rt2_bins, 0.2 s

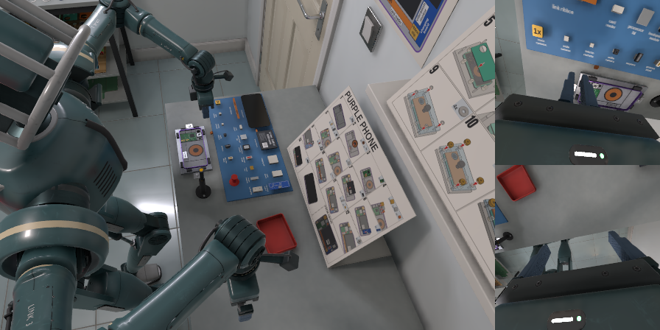R 359 -320 282, 0 0 -100, 0 -100 0, 110. L 389 329 65, 0 1 -100, -1 -100 -1, 13. Base. Camera 302 -531 1004, 16 55 -82, 97 -22 4

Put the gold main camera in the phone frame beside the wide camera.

0 128 128 128 128 128 128 0 147 157 128 127 128 128 209 128 128 128
